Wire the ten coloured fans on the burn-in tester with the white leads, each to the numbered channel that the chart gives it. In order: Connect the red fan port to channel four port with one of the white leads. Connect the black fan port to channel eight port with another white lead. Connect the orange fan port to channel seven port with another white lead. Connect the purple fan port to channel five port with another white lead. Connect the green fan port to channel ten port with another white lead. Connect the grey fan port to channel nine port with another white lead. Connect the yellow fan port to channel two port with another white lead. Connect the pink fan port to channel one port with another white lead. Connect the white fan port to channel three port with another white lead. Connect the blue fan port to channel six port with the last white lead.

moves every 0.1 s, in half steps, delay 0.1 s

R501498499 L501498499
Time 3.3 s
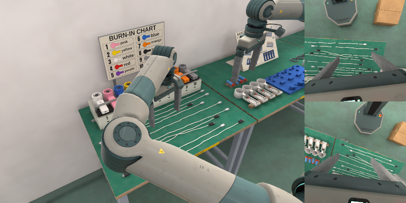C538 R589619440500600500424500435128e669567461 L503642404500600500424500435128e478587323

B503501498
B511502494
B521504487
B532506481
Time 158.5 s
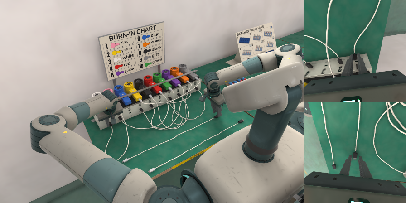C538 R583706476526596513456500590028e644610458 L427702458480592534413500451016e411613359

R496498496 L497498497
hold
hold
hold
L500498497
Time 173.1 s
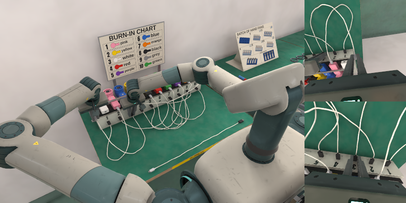C538 R455702477482593532413500451016e550617451 L416672440480592535413500451012e403598337

hold
hold
R503498503
R507498496
R506498494
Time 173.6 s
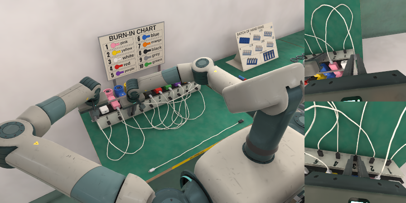C538 R455702478482593533413500451016e550618451 L416672440480592534413500451012e403598337

R506498494
hold
hold
hold
hold
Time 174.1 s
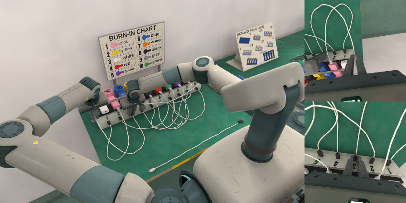C538 R455702478481592534413500451016e551617452 L416672440480592534413500451012e402598337

R504498496499500499513
R504496499
R503486500
R503476497
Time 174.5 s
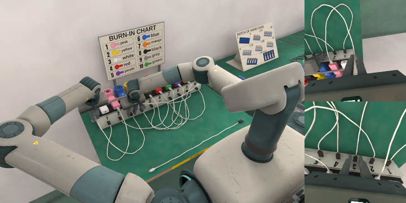C538 R455702478481592534413500451029e551617452 L416672440480592534413500451012e402598337

R504456493500504500500e499472496
R510436487500508500500
R515410479500516500500
R522392471500524500500
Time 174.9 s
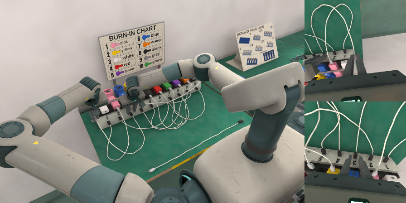C538 R456695477482592534412500453029e551613452 L416672440480592534413500451012e402598337

R536382466500530500500
R558388464500534500500 L504498501
R589420469497536500500 L517500511
R620456474497538500500 L533500524
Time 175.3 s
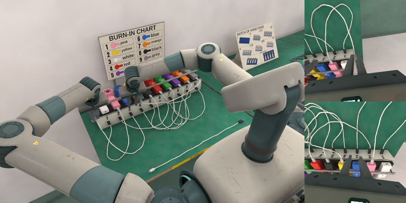C538 R461678472487592537406500467029e553601451 L416672440480592534413500451012e402598337

R641488484496540499500 L553502540e528494558
R653504487496540499500 L564508554
R654512488496540499500e595480528 L564524560
R654514485496538499500e599484527 L553542560
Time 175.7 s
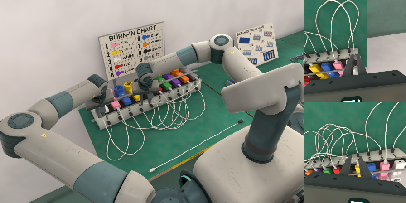C538 R482675469494593537401499487029e566594455 L423673447480592534413500451012e406597344

R654514485496538499500 L530552552
R654516485496538499500 L508550541
R654516485496538499500 L493534533
R654514485496540499500 L489516526
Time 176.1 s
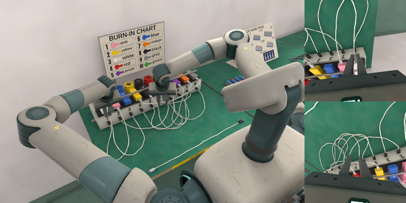C538 R505677467502593536400499508029e583591459 L427681455480592534413499451012e410600354

R654514485496540499500 L493504518
R654514485496540499500e608504507 L496500510500502500500
R653516487496538499500e612506503 L497498506
R653516487496538499500e616508498
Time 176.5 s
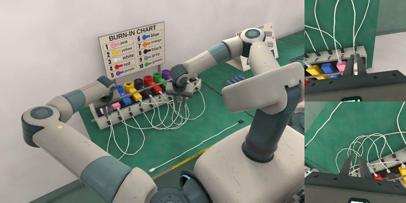C538 R529680466509594533404499528029e600592462 L426683458481592534413500451012e411602356

R651516485496538499500e620514494
R651516485496538499500e623516488
R651514485497538500500
R651512485497538500500
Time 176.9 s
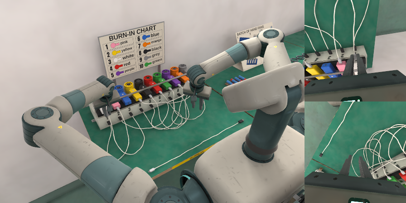C538 R555682464516595529413499549029e625594460 L426683459481592534413500451012e411603357

R650512484497538500500
R650514484497538500500
R648514485497538500500e634532452
R648514485497538500500
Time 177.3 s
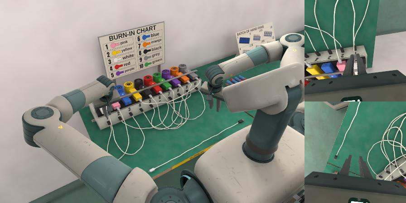C538 R576684462520595524423499564029e642597456 L426682459481592534413500451012e411602357

R647516487499538499500
R643524488499538499500
R627542495500536500500
R609560503499534501500
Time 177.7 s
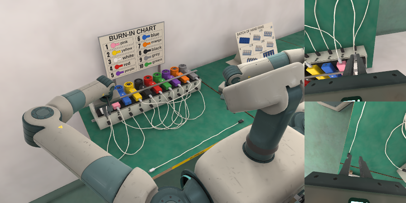C538 R599688461524595519438500578029e664604446 L426682459481592534413500451012e411603357

R581572509500526500500
R560572513500518500500
R540558514500510500500
R527540510
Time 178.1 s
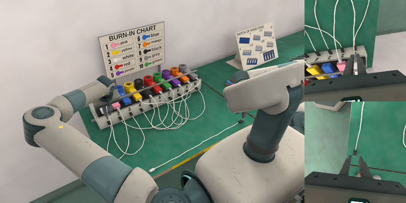C538 R613700463525596514450500587029e677615438 L426683459481592534413500451012e411603357

R517522505
hold
R503502500501500499500
R500498497
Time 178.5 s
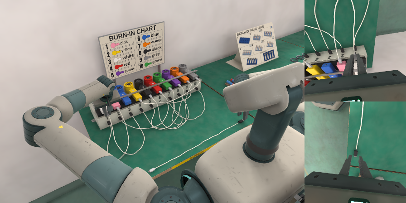C538 R615703464525596514451500587029e678616437 L426682459481592534413500451012e411603357

hold
hold
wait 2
R497498497 L499498496
R494498497
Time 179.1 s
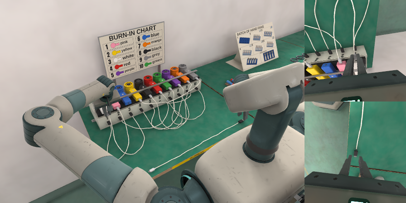C538 R615703464526596514451500587029e678616437 L426682459481592534413500451012e411603357

L496498496
hold
hold
L500498497
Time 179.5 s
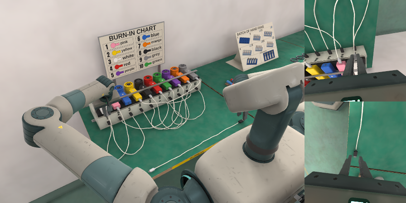C538 R614703464526596514451500587029e677616437 L426682458481592534413500451012e411603356

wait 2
L497500500
L496500504
L493500507
L493498510
L493498510
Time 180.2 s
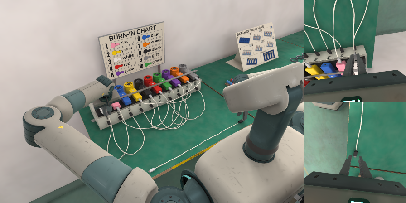C538 R614703464526596514451500587029e677616437 L425683459481592534413500451012e411603357

L492498511
L489498514
L489498517
L489498517
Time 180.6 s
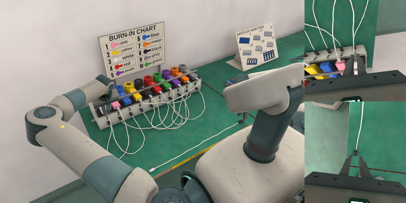C538 R614703464526596515451500587029e677616437 L425683460481592533413500452012e412603358

hold
hold
hold
L497498500
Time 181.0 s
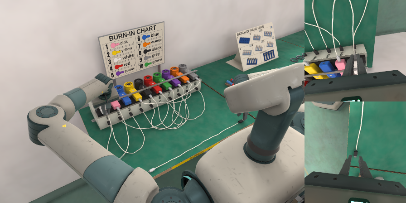C538 R614703464526596515451500587029e677616438 L424683461481593532413500451012e413604359

L501498493
L503498491
L503498491
hold
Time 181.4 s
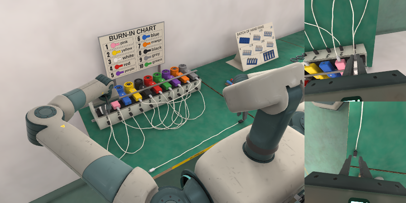C538 R614703464526596514451500587029e677616438 L424683461481592534413500451012e412604359

hold
hold
L501498496499500499513
L500496497
L501488496
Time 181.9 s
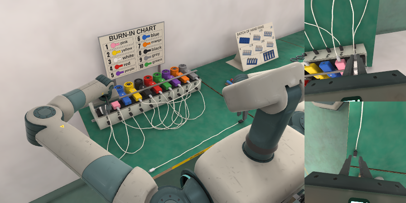C538 R614703464526596514451500587029e677616437 L424683461480592535413500451012e412603358

L500478494500498500500
L504464487500494500500
L511452477500488500500
L528452460500478500500
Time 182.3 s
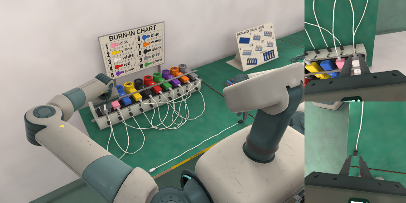C538 R614703464526596514451500587029e677616437 L425679460480592534413500450025e412601357

L549464441499468499500e508458494
L567484426499458499500
L578502417497452497500
L584512414497450497500
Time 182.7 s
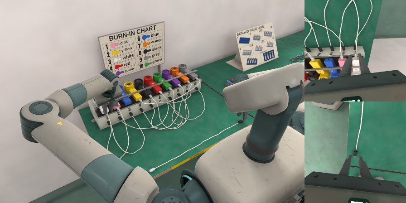C538 R614703464526596514451500587029e677616437 L431674453476592531421500438025e413596356

L587516411497450497500
L587518411497448497500
L588518410497448497500e530486535
L588518410496448496500e533488538
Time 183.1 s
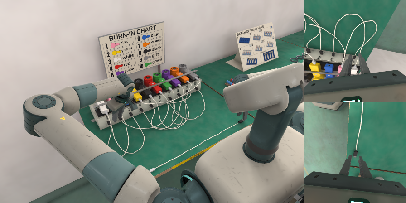C538 R614703464526596514451500587029e677616437 L446677439469593522444501417025e416592360

L588518410496448496500e534488539
L588520410496448496500
L587520411499448496500
L587520411499448496500
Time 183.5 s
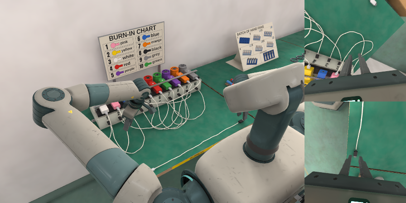C538 R614703464526596514451500587029e677616438 L458679427467593513466500406025e420591364

L587518411499450496500
L589518411499450496500e539504543
L589518411499448496500e543502545
Re500506500 L587518411499448496500e544502543
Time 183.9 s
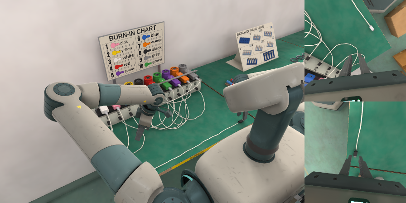C538 R614703464526596514451500587029e677616438 L472683414466594503492501400025e426591371

L585522410499448496500
L578532411501448496500
L568546416501448496500
L540566430501450496500
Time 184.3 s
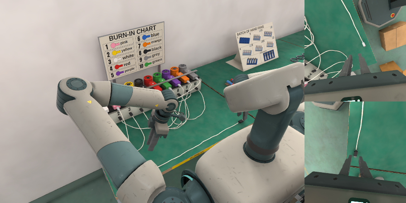C538 R614703464526596514451500587029e677616437 L486686400469595494520501402025e433591377

L513580446499454496500
L488582463500464497500e479562502
L476574473500476497500e477554495
L474556481
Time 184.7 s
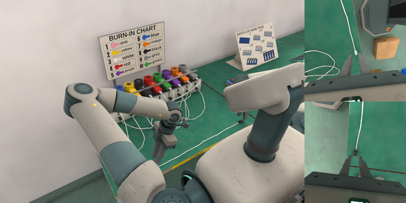C538 R614703464526596514451500587029e677616438 L490699391473595486546500411025e432602380

L480540483
L487522490
L493510493
hold
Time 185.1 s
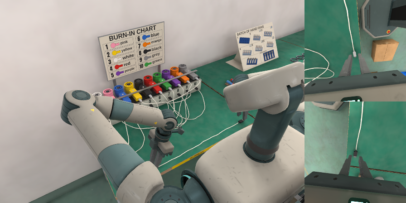C538 R614703464526596514451500587029e677616437 L487705389474595485549500413025e430605379

hold
hold
R500498497503500494500 L499500499
R500500497507500490500 L499500499499500501500
R500504497511500483500 L499502499
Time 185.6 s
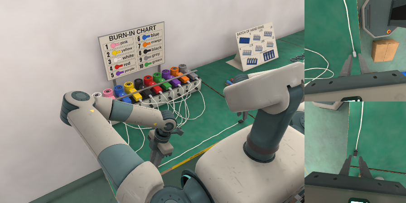C538 R614703464526595515451500587029e677616438 L487706388474595485549500413025e430606379

R499508499514500477500 L499502499499500504500
R500512497517500469500 L499504499497498506500
R497512497519498463500 L499504499497498506500
R497514497521498462500 L499504499496498507500
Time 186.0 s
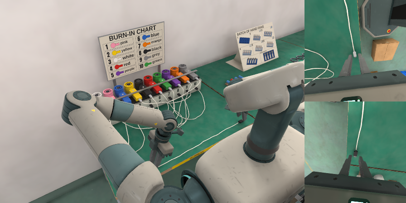C538 R614704464537591521451500587029e670616444 L486706389472595484549500413025e431606380

R497512497522498463500 L499506499496498507500
R500512497519500469500 L499508499496498510500
R500512497517500474500 L499512499496498510500
R500516497 L500516497
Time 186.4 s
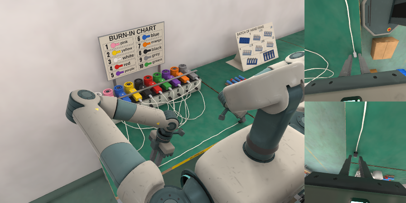C538 R614707464555577531450500587029e651618455 L486708389468593481550500414025e435607384

R499518496 L500520497
R500514497501500496500
hold
R500502497
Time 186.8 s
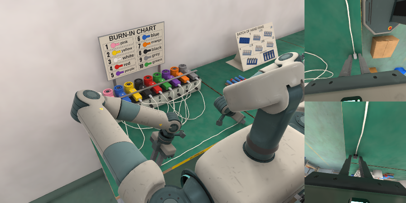C538 R614710464559574534450500587029e647620457 L486710389466592480551500414025e436609385

R499500499500500500471 L500500497500500500475
hold
R499498499
hold
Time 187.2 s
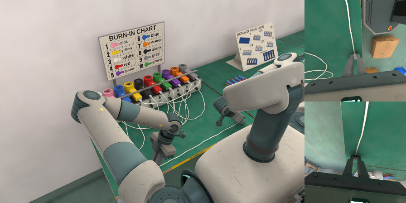C538 R614710464559573534450500587016e647620458 L486711389466592480551500414012e436609385

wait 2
R498476493e500482500 L503478497
R497454489500498500500 L508456497500502500500
R493424487500490500500 L511424500501508499500
R484402487500482500500 L514402505500518500500
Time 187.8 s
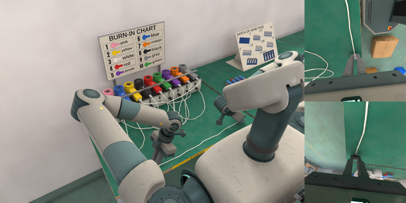C538 R614707463559573534450500586016e647618457 L487707389466592480550500414012e436608385

R472386492500474500500 L513384518500526500500
R456380496501468499500e494432494 L508378532500534500500e515408481
R436396505501464499500e472434503 L496394552500540500500
R420420514501462499500 L484416571500546500500
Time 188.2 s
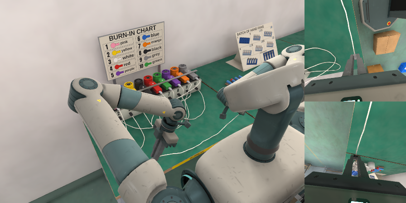C538 R609690462553574542438500578016e650610455 L489690392464592486538500407012e438596383

R403446523501460499500 L476446582499550501500
R390464527500458497500 L469466590500550500500
R376476533500456500500 L466478590500550500500
R365480536500452500500 L464484588501550501500
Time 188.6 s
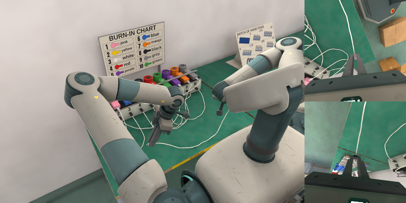C538 R594681466543573553422500563016e641602458 L485681405461592495512499401012e438588380

R358482537501450501500e415474518 L463486587501550501500
R353482539501446501500e422474514 L464488585501550501500
R353482539501446501500e429474509 L466488587503548500500
R353482539500446500500e439476508 L466488587503548500500
